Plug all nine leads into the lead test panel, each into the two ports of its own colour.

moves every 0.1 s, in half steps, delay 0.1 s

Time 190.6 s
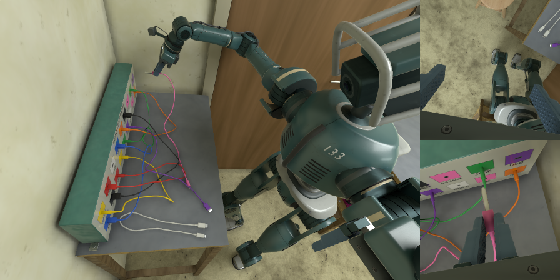C550 R462633441453588496494501600012e557600471 L558578253500600500466500594110e621555228

R469592404
R465582418e441506473
R457562445e445504473
R458540472e455502475
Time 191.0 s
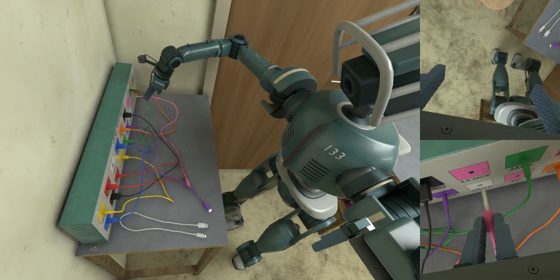C550 R455651423453588495493501600012e546602466 L558578253500600500466500594110e621554228

R473518488e475502485
Re490500493
R498498500
hold
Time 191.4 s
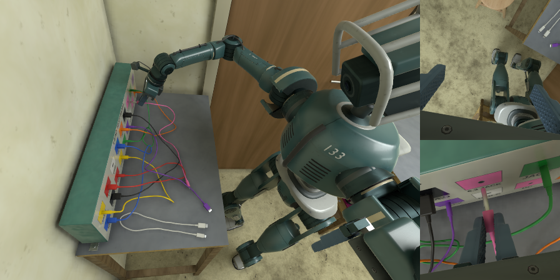C550 R450654421453588495493501600012e540602462 L558578253500600500466500594110e621554228

R500500500
hold
hold
hold
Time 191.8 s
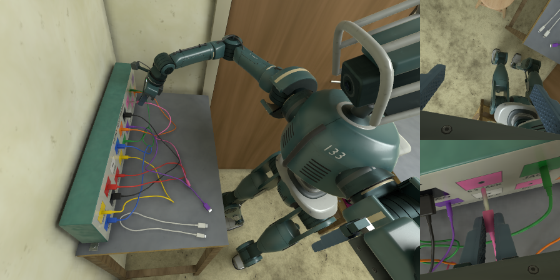C550 R450654421452588495493501600012e540602462 L558578253500600500466500594110e621554228

hold
hold
hold
hold
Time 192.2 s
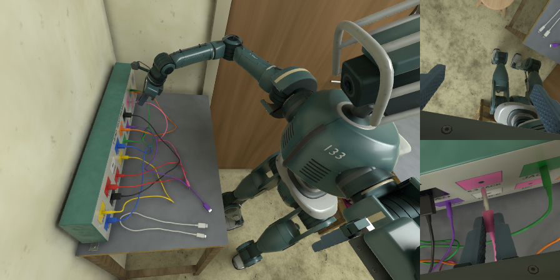C550 R450654421452588495493501600012e540602462 L558578253500600500466500594110e621554228

hold
R496500500
R492500500500498500500
R486500499
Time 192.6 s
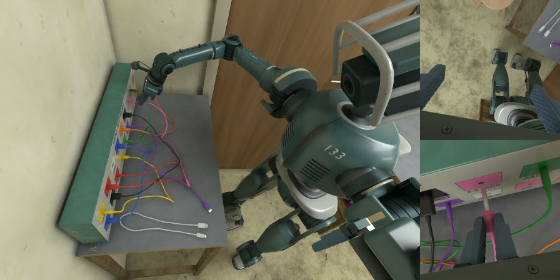C550 R450654421452588495493501600012e540602462 L558578253500600500466500594110e621554228

R482502497
R480502497
R478500499
R484500499
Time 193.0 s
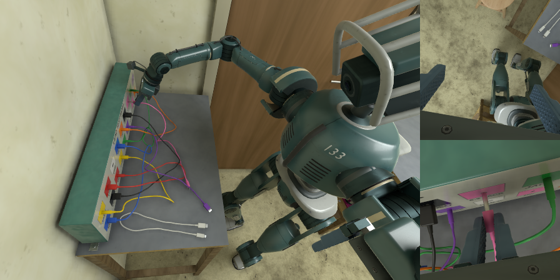C550 R446654421453588495492502600012e537602460 L558578253500600500466500594110e621554228

hold
hold
R486500499
R476500499
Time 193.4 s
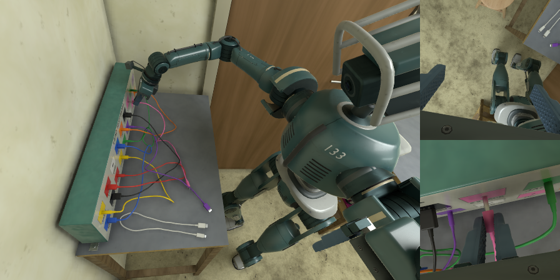C550 R445654421453588495492501600012e536602459 L558578253500600500466500594110e621554228

R470500498
R470500496
R464500496
R462500496
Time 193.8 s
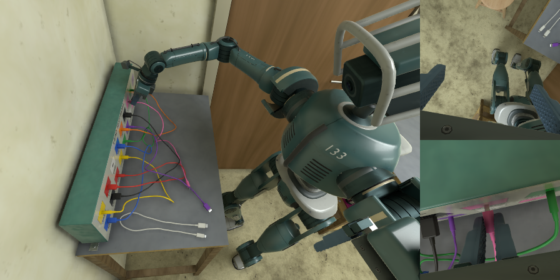C550 R442654420454589495492501600012e533602457 L559578253500600500466500594110e621554228

R472500498
hold
R484500499
R492500500
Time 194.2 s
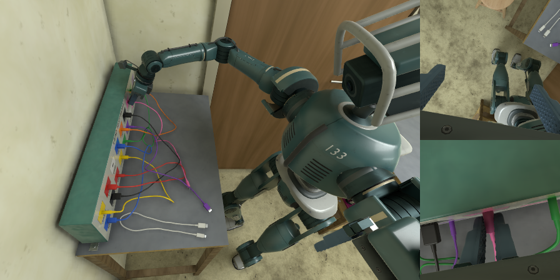C550 R440654420455589495492501600012e532603455 L559578253500600500466500594110e621554228

R496500500
R500500500
R500500500
hold
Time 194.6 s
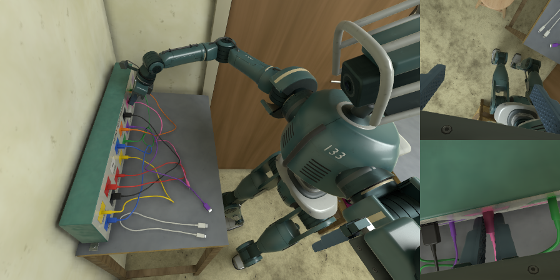C550 R440654420453588495492501600012e533603457 L558578253500600500466500594110e621554228

hold
R500500500500500500511
hold
hold
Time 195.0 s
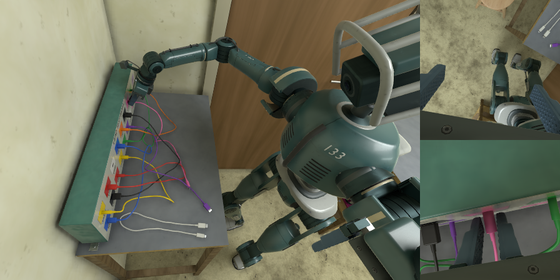C550 R441654420453588495492501600022e533603457 L558578253500600500466500594110e621554228

hold
R510488501
R524464503
R544454492500498500503
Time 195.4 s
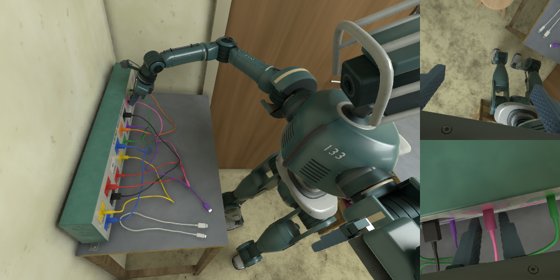C550 R442653420453588495492501600023e533602457 L558578253500600500466500594110e621554228

R566464470500494500500
R577488440500482500500
R579508416500466500500
R580522400500450500500
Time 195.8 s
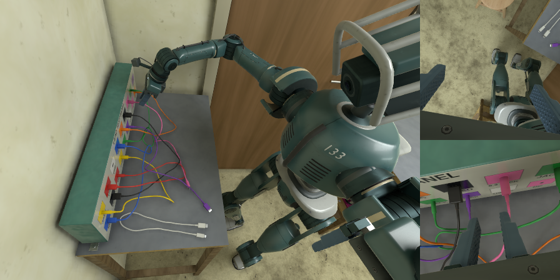C550 R455647412453588491483501599026e540601462 L558578253500600500466500594110e621554228

R580528392500436500500
R580526392500428500500e498500500
R578526396500420498500e490498495
R578524398500416498500e481500489
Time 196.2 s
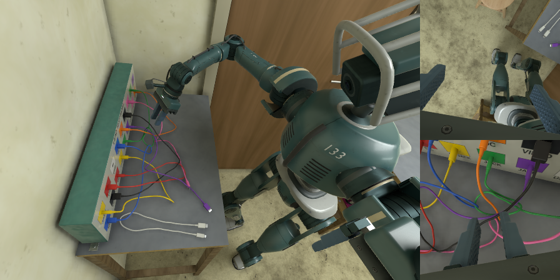C550 R472652390461588472441500581026e542602463 L558578253500600500466500594110e621554228

R576524404500416498500e473504484
R573522408500416500500
R571522410500416500500
R573522408498416498500
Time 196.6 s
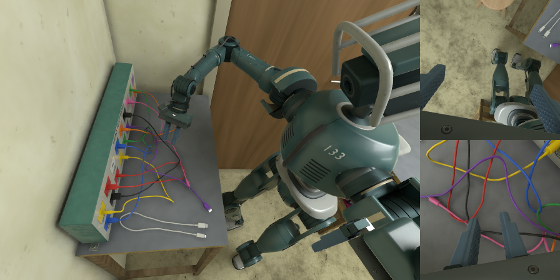C550 R487657370484588455406500533026e536602459 L558578253500600500466500594110e621555228

R577524408498416498500
R579524406500418500500
R582524402500420500500e432512418
R582524400498428500500
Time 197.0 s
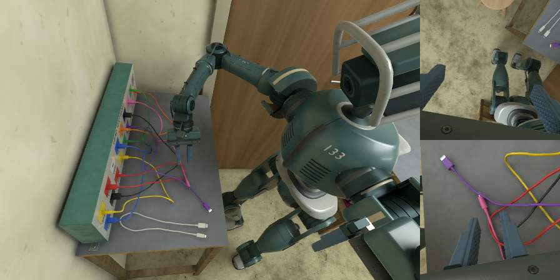C550 R503662351512588454403500475026e525606448 L558578253500600500466500594110e621554228

R582526400498438500500
R577530408500454500500
R565536420500472500500
R547540443500486500500e480520437
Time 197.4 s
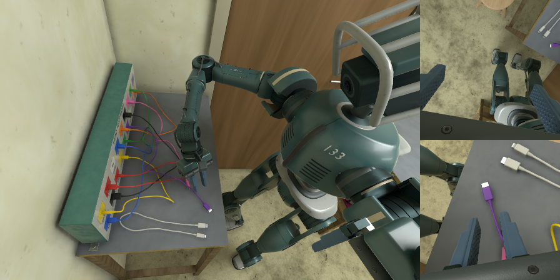C550 R519668331530588462421500438026e512610428 L558578253500600500466500594110e621554228

R528544468498494500500e490516459
R511534487e499516486
R502518496e500510494
Re500502498
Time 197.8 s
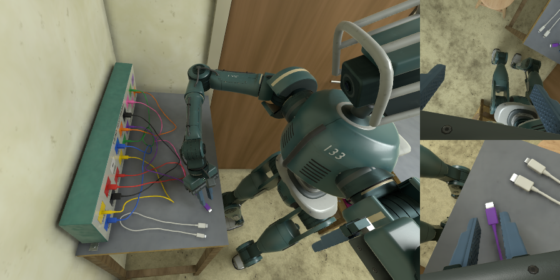C550 R525676325531587463424500435026e510614418 L558578253500600500466500594110e621554228

hold
R500500500
R502508498
R506518494
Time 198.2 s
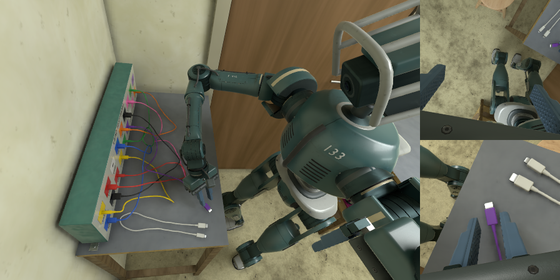C550 R525676325531587463424500435026e510614418 L558578253500600500466500594110e621555228

R506528492500498500500
R504532494
R504530498
R502522500
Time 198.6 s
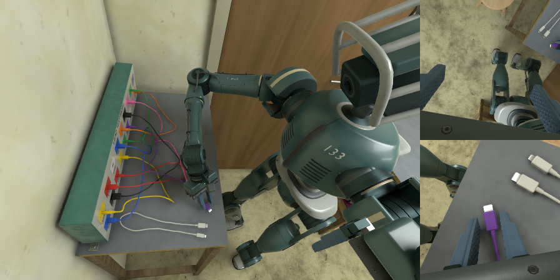C550 R526682323532587463424500435026e510617416 L558578253500600500466500594110e621555228

R500514500
hold
hold
R500502500500500500474
hold
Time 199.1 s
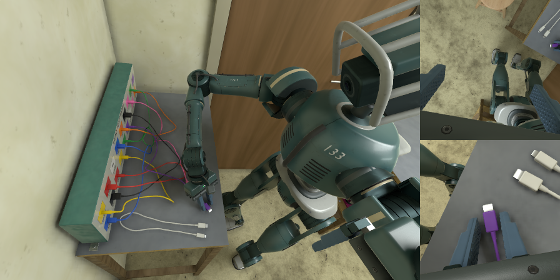C550 R526684323532587463424500434026e510618416 L558578253500600500466500594110e621555228

hold
hold
hold
hold
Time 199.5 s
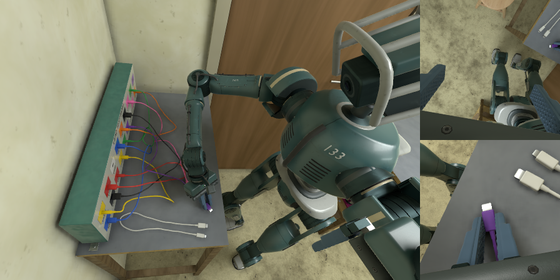C550 R526684324532587463425500434015e510618416 L558578253500600500466500594110e621555228

R494474502500510500500
R490442507500520500500
R481406517500534502500
R476388527500546500500e509436555
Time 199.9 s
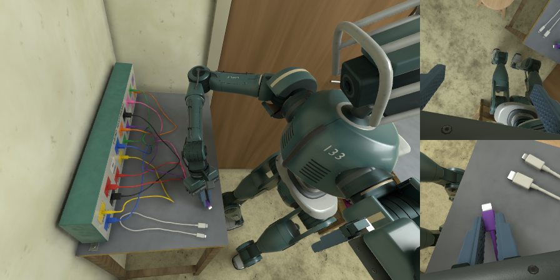C550 R525676325528587460419500442015e510616419 L558578253500600500466500594110e621555228

R468378538500556500500e518430567
R463382552500562500500e530438576
R460396572500566500500e545448587
R459412592500570498500e561460598
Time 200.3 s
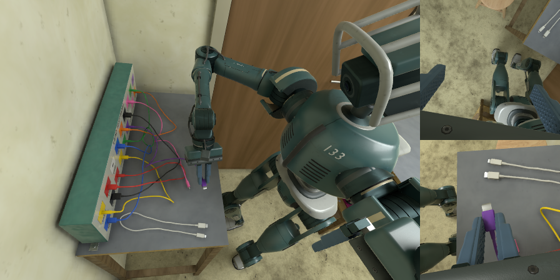C550 R518651334509587452402499479015e514603432 L558578253500600500466500594110e621554228

R458430610498572498500e580474607
R459446620498572500500
R461460628500574500500
R463468632502574500500
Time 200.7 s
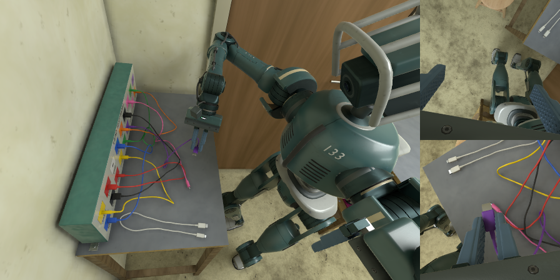C550 R510638357485587452405500530015e530597454 L558578253500600500466500594110e621555228

R464474636502572500500
R464480638500570500500
R466486638500568500500
R470490639500566500500
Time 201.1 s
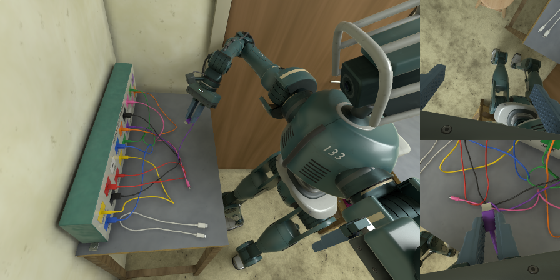C550 R503632385464586465432501573015e552600468 L558578253500600500466500594110e621555228

R472492641502562500500
R472494641502556498500e579520516
R472498639500548500500e568522508
R472502639500542500500
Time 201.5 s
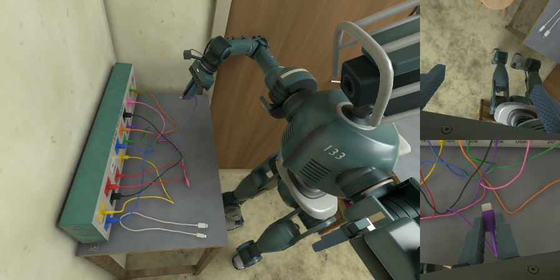C550 R497631413453587483468502595015e571603474 L558578253500600500466500594110e621555228

R468506636502536500500
R461508632502528500500
R445516623500516500500e508502500
R430524610500506500500e480502499
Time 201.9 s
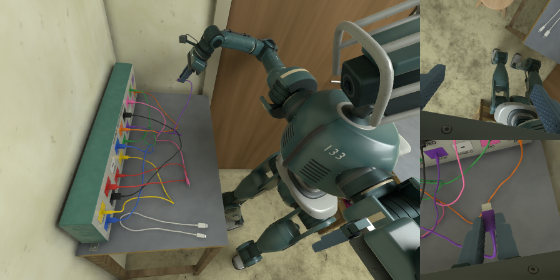C550 R490632441451587494491502600015e581605475 L558578253500600500466500594110e621555228

R411536587
R394546562502500500500
R382554535
R377556515
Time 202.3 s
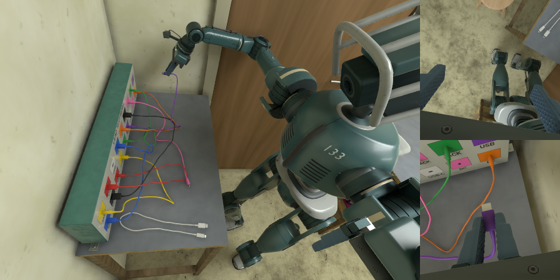C550 R471640458451587494493502600015e573604475 L558578253500600500466500594110e621555228

R384554501
R394550498
R414540495500498500500
R436528492
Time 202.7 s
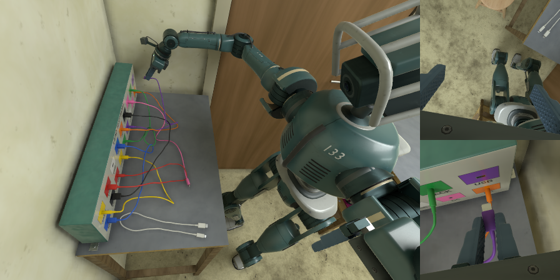C550 R448651460451587495493502600015e552601469 L558578253500600500466500594110e621555228

R464514492
hold
R498500498
hold
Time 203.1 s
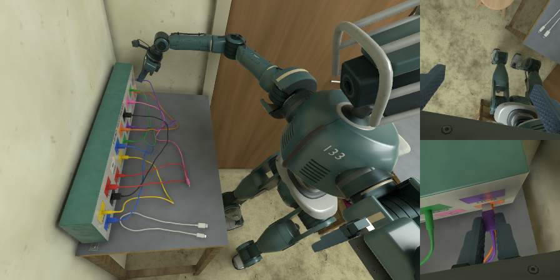C550 R442653460451587495492502600015e543601464 L558578253500600500466500594110e621555228

hold
R496500498500500502500
R490500497500500504500
R486502497
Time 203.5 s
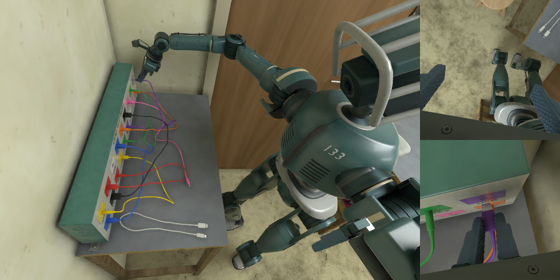C550 R441653459450586495492502600015e543601464 L558578253500600500466500594110e621555228

R484502497
R482500497
R478500497
R472500496e477494485
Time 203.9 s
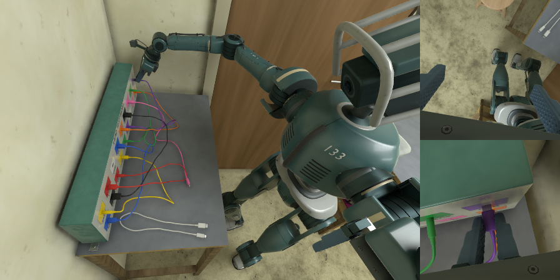C550 R439653459450586495492502600015e541601463 L558578253500600500466500594110e621555228

R468500496e477494485
R468500496e483496489
Re490502493
R482500497
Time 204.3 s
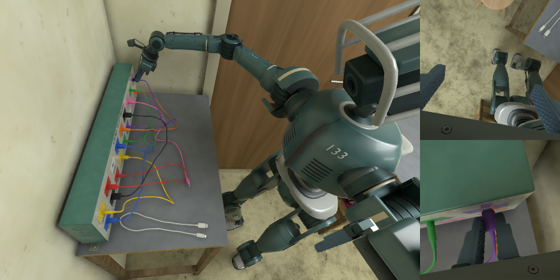C550 R437653459452587495492502600015e538600460 L559578253500600500466499594110e621554227

R492500498
R498500498
R500500498
R500500498
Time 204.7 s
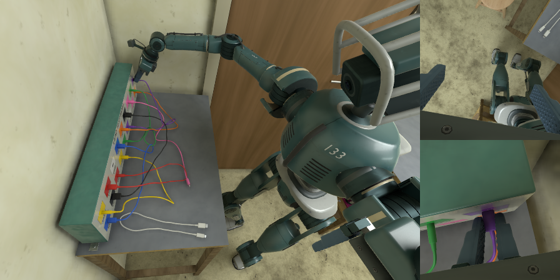C550 R437653459450586495493501600015e539601461 L558578253500600500466500594110e621554228

hold
hold
R500500498498498500510
hold
hold
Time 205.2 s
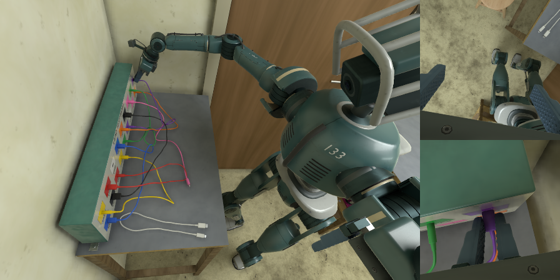C550 R437653459449586495493502600016e540601462 L558578253500600500466500594110e621554228

hold
R510486503
R526464503
R545454490502500502496
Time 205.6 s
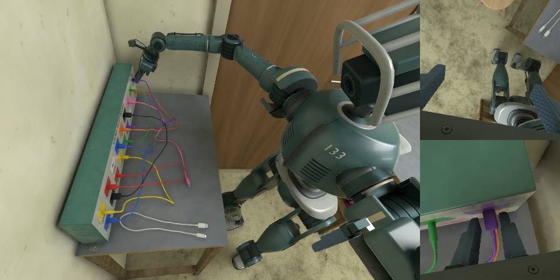C550 R438653459450586494492502600025e540601462 L558578253500600500466500594110e621554228

R560466467502496502500
R568488436500486500500
R565508408500474500500
R562522389500460502500
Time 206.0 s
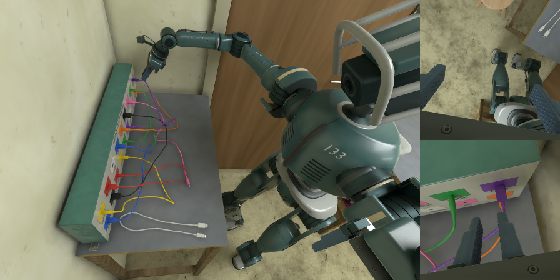C550 R449646452449586492488501599021e551600468 L558578253500600500466500594110e621554228

R561526383500448502500
R561526383498440502500e518508507
R561526381496432502500e510508503
R563526381496426504500
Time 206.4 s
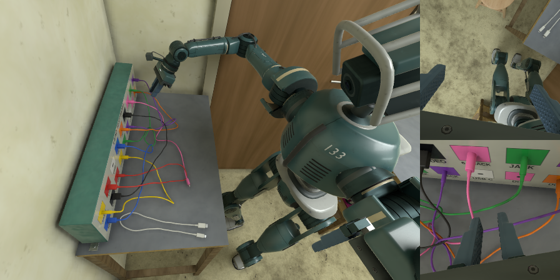C550 R462650429452585476456500590021e557601471 L558578253500600500466500594110e621554228

R563526381496422504500
R565528381496420502500
R565526383496420500500
R565526385494420500500e447498477
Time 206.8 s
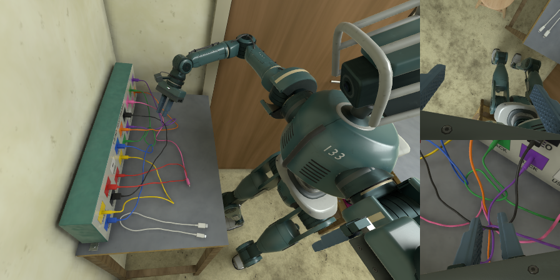C550 R475656405470583453416500554021e555602470 L558578253500600500466500594110e621555228

R565524385494424500500e438494468 Le502496500
R565524385494428500500e430494460
R564522387494434502500e427500452
R564526389496442500500e427504446
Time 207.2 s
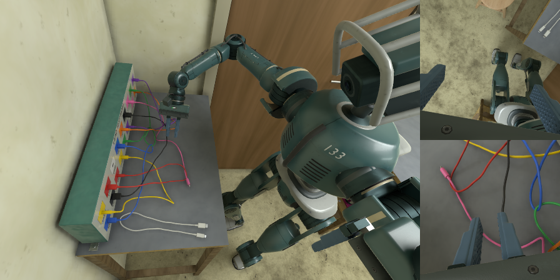C550 R488661380499581441400500502021e542601463 L558578253500600500466500594110e621554228

R562528389496452500500e425506438
R558530397496464498500
R549534413498476500500
R536540436498488500500
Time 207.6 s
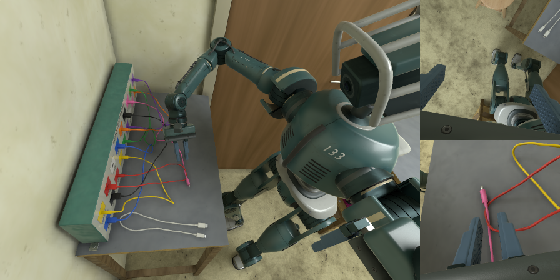C550 R501667358520579442406500467021e527603451 L558578253500600500466500594110e621554228

R522542463
R509536484
R502518496500500500500
hold
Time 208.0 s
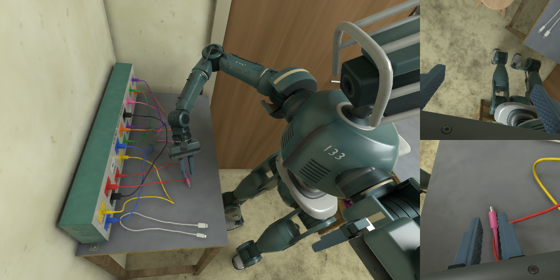C550 R506675349523579443407500462021e521606444 L558578253500600500466500594110e621554228

hold
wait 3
R498498500
hold
hold
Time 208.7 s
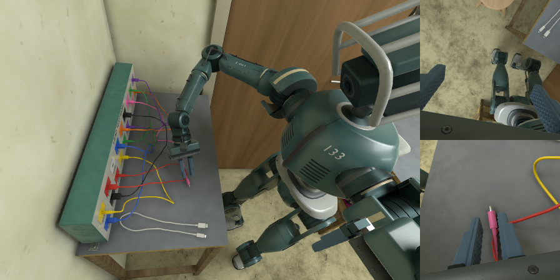C550 R506675349523579443408500462021e521607444 L558578253500600500466500594110e621554228

hold
R507506486500502500497
R513510475
R513520477500502500500
R505526488
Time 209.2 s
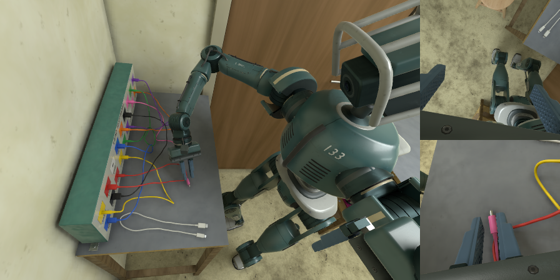C550 R507676346523579443407500463018e520607442 L558578253500600500466500594110e621554228

R502530498e494504492
R500526500e496504494
R498518504
R498512508
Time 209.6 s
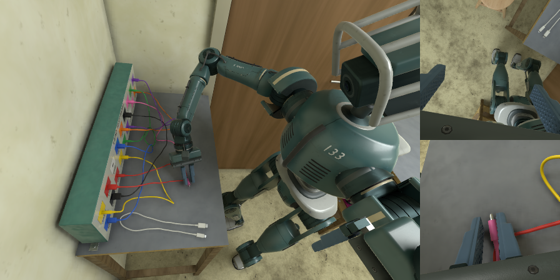C550 R508682345522579443407500463018e519609440 L558578253500600500466500594110e621554228

R495506510
R495504510
hold
R498502504
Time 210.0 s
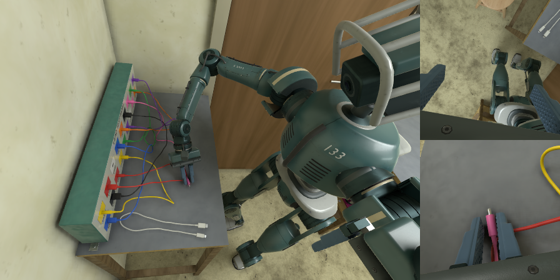C550 R507683346522579443407500463018e520609441 L558578253500600500466500594110e621554228

hold
R498502502500500500482
hold
hold
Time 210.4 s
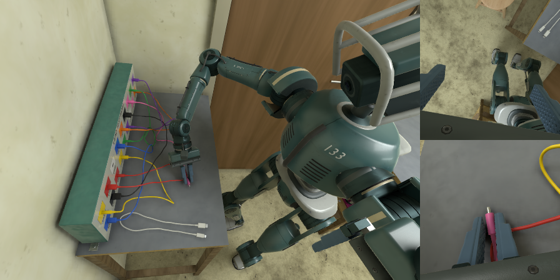C550 R507683346523579443407500463011e520610441 L558578253500600500466500594110e621554228

hold
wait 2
R498472504
R495442512502502502500
R489420525500508502500
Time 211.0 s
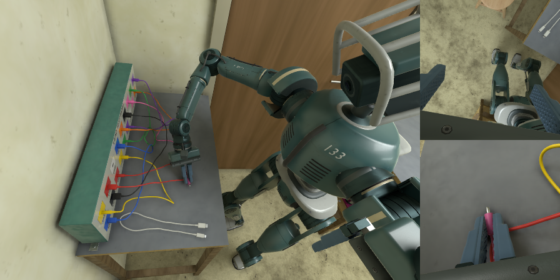C550 R507682347523579443407500463010e520609442 L558578253500600500466500594110e621554228

R484418541500516500500
R479422557500530500500
R476430567500542500500
R474440575498552500500
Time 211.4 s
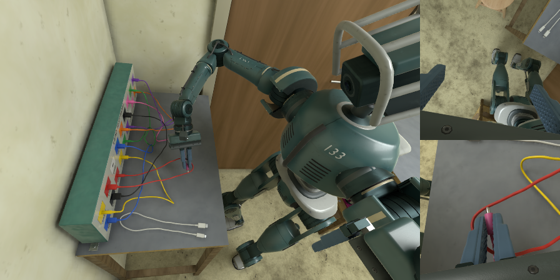C550 R504665355515579441403499475010e528603452 L558578253500600500466500594110e621554228

R471450581498560500500
R469460586500566500500
R469466592500572498500
R472472599500576498500
